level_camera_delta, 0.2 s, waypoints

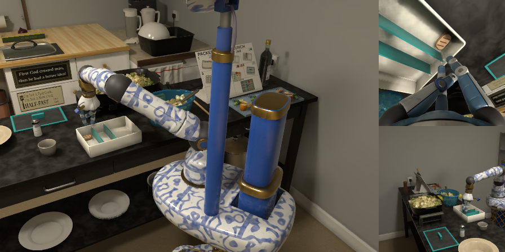R -439 772 1366, -12 99 12, -67 -17 72, 31, tips 0 34 130, 13 12 155, -16 8 156. Base. Camera 1690, 1 50 87, 100 -2 0

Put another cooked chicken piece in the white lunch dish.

R496501534500500500501t500500500i500500500m500500500 B500500500
